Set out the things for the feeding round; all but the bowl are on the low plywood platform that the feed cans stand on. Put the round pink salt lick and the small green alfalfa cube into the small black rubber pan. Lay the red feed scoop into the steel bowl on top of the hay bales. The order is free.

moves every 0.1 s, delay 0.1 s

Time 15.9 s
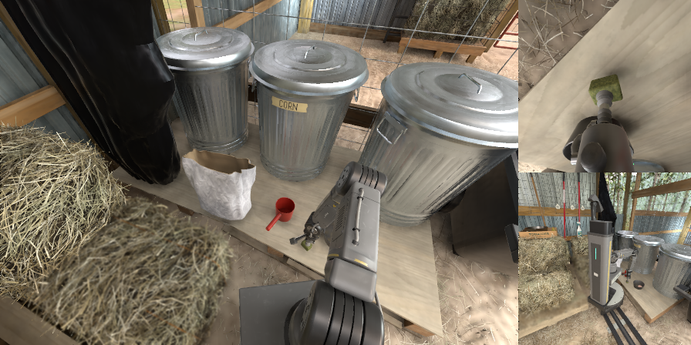C548 R557745359500600501441499581000e567610341 E494548

R522458511503506499500
R534468516503508499500
R543481520501509500500
R547492522499508501500
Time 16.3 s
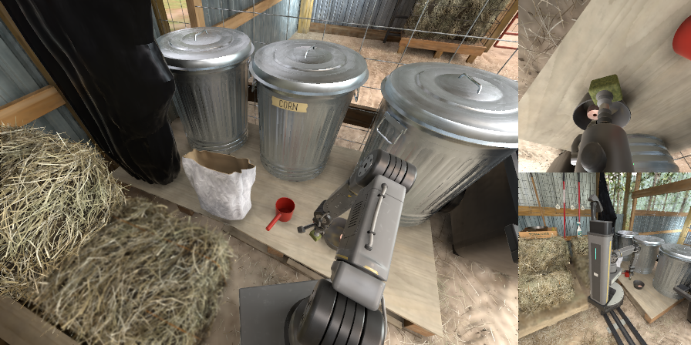C548 R566727364502600505450497586000e576595334 E494548

R548498522498508501500
R545502521497507501500
R532509515497505501500
R518515508
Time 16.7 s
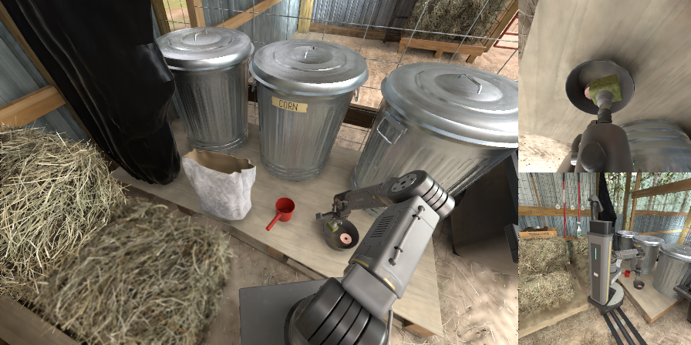C548 R587725374501600501461499592000e593604323 E494548

R507513504500501500500
R502508501
hold
hold
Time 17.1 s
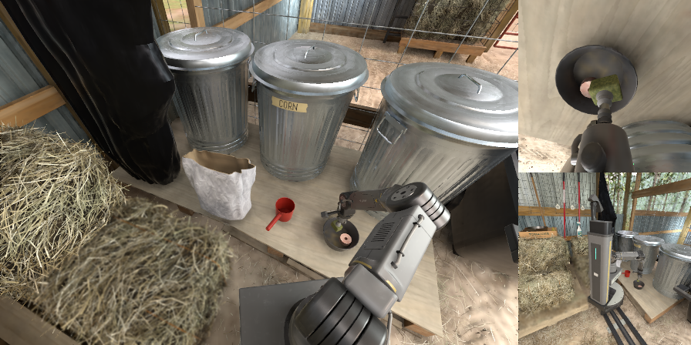C548 R592730376500600500463500593000e594612323 E494548

hold
R499510501
R499521501
R499528501e493524507
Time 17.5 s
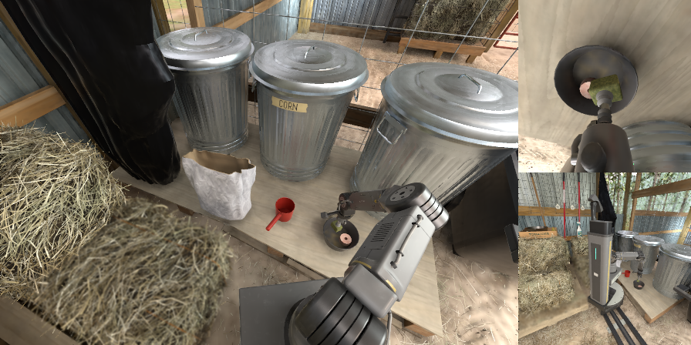C548 R592732376500600500463500593000e594613323 E494548

R499531501
R499527500
R499520501
R500514501
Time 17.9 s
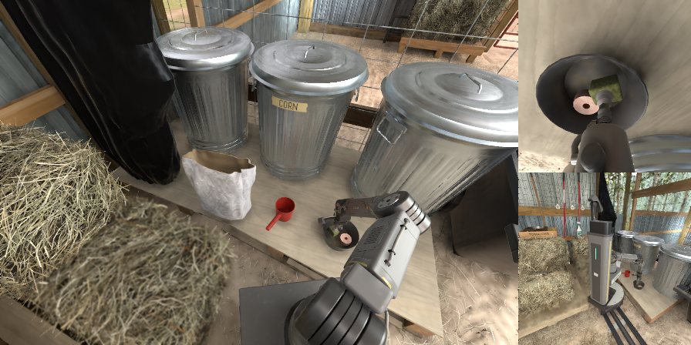C548 R591744376500600500463500593000e591624325 E494548

R500510500500500499530
R500505500
hold
hold
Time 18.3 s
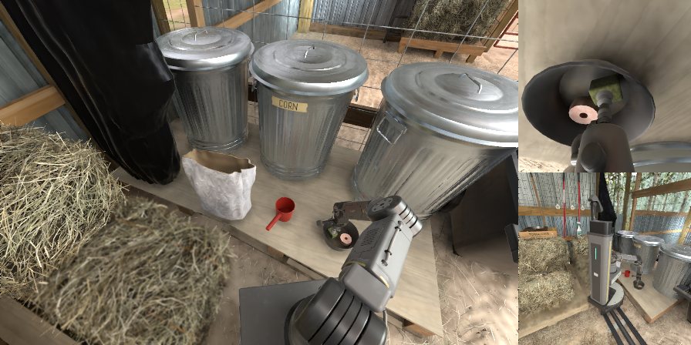C548 R591749376501600499463501593000e590629325 E494548

hold
hold
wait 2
R500488500
R500475500501500500500
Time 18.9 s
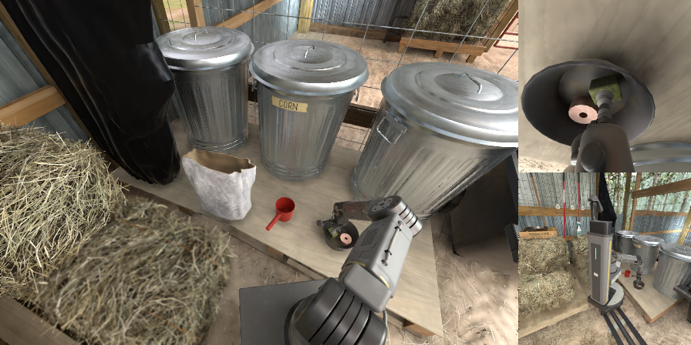C548 R591749377501600500463501593040e590629325 E494548

R499468500506500500500
R497467500510501501500
R495471501514502501500
R493477500516502500500e483460512
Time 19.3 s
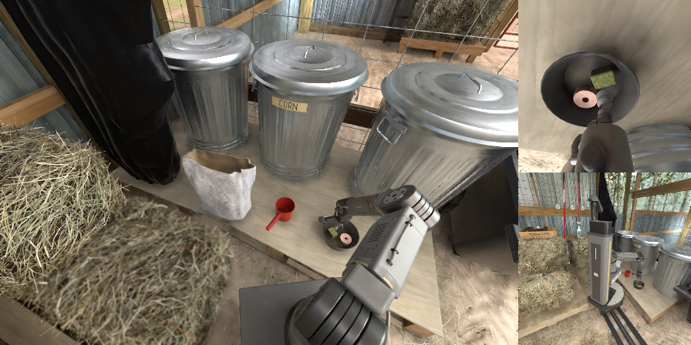C548 R591736377501600508463492593040e593614324 E494548

R489482499517502501500
R488484499517502503500e430469542
R488483503518501503500e438484532
R490484505519501501500e459494518
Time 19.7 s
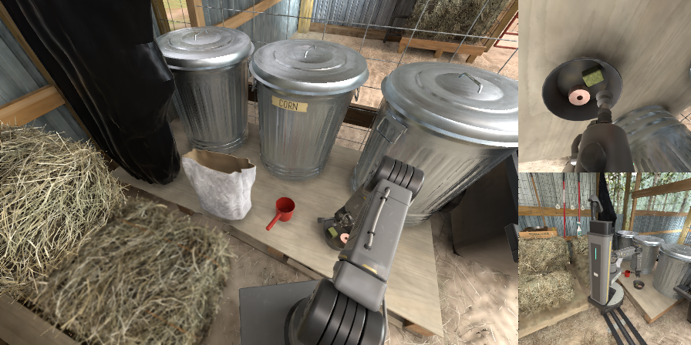C548 R586727376499594533467469589040e574597336 E494548

R489488503518501502500
R486490502518501503500
R484492502518500503500
R484494502518500503500e508509499
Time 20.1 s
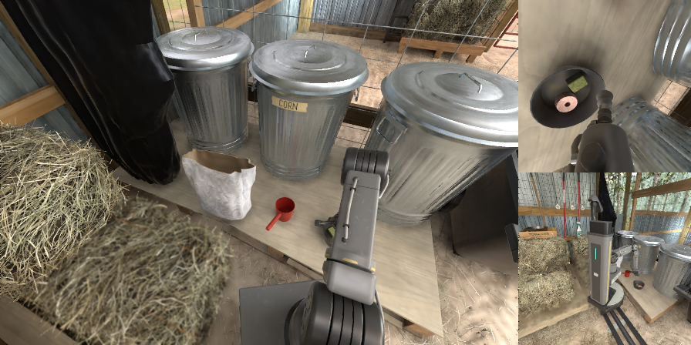C548 R581721378496581558470444577040e562596341 E494548

R483496502517500505500
R482497502517499506500
R482498502517498506500
R481499502517498507500
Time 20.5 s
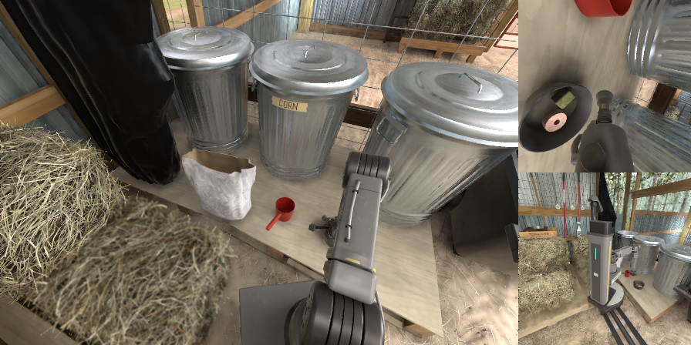C548 R573719378491563577474424559040e566601341 E494548

R480500503516498509500
R479501502515498510500
R477501502514498511500
R476501503514498511500
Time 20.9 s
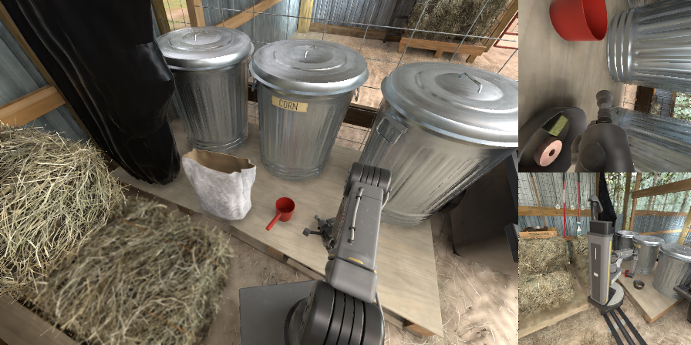C548 R564719379483541590484409538040e570611340 E494548

R474502503512497513500
R472503503511497514500
R470508504509498515500
R469515506507498516500
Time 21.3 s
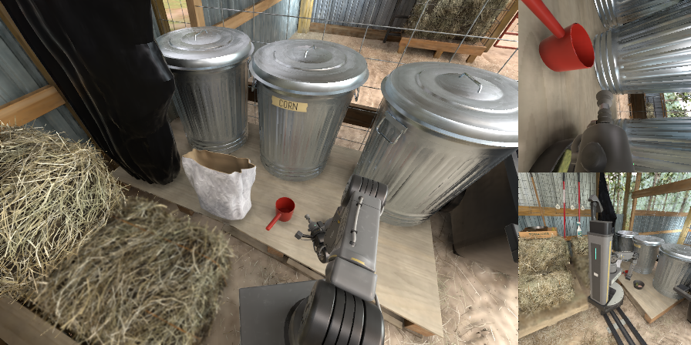C548 R553720381473519595501402520040e571623339 E494548

R472526508506498516500
R477534509505499515500
R487533507503499512500
R495526504502499507500
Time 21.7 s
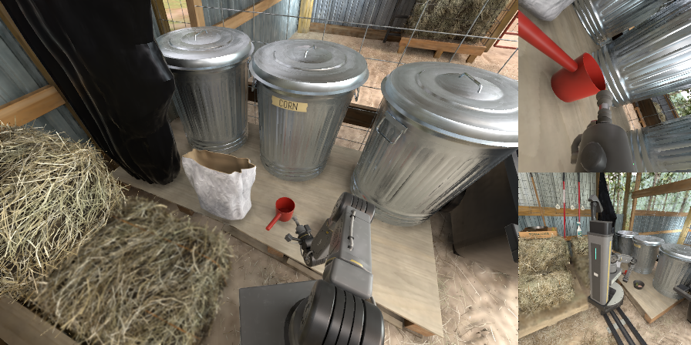C548 R540730384469503595525404511040e568642336 E494548

R498516503501500503500
R500509502
hold
hold
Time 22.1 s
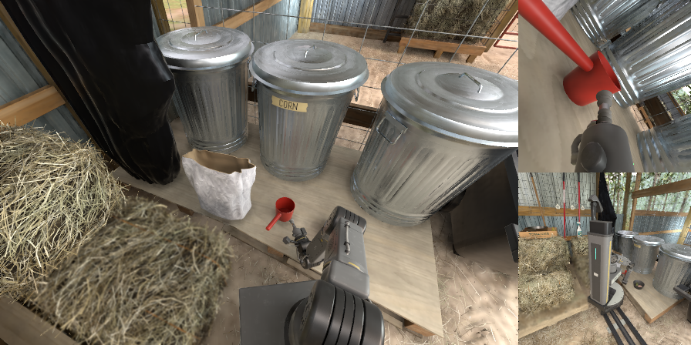C548 R539738386468498595531405509040e566653332 E494548

hold
R498500509500500500460
R495500517
R495500517
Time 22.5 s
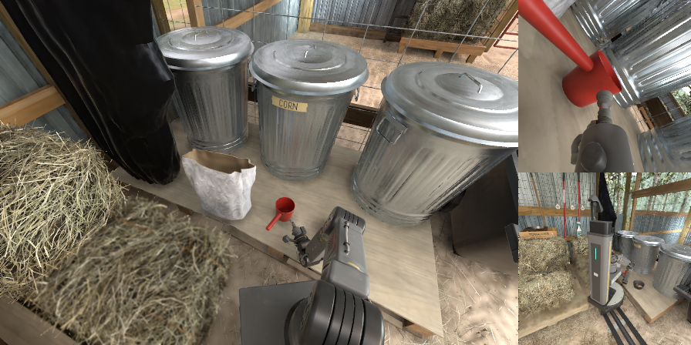C548 R538739389468498595531405509040e565653332 E494548

R496500515
R497500512
R497500509
R498500505
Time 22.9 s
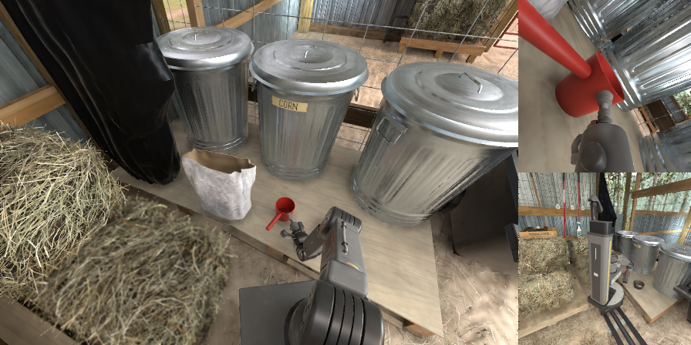C548 R537739395468498595531405509000e563654333 E494548

R499500502499500500500
hold
R500500500
hold
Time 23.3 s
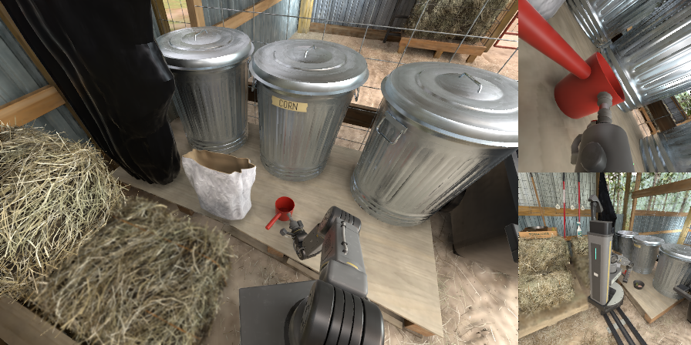C548 R536738396468499595531405509000e562654333 E494548

hold
R499495500
R498487500
R497475502
